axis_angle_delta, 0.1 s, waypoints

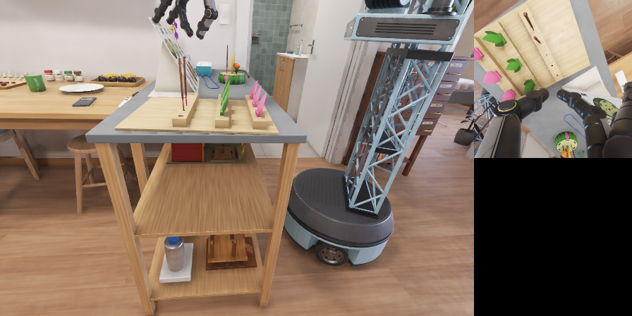R 636 511 1084, 9 -2 -100, 99 -15 9, 14, tips 0 -20 176, 30 125 157, 0 18 178, -30 125 157. Base. Camera 262 1193 1072, 27 -83 -48, -94 -33 5

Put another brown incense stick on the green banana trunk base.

position: -1.6 9.0 -1.5; rotation: 0.85 -0.50 0.16 0.4; gripper: 1.3; index: 0.0 0.0 0.0; middle: 0.0 0.0 0.0; ring: 0.0 0.0 0.0
base: 0.0 0.0 0.0
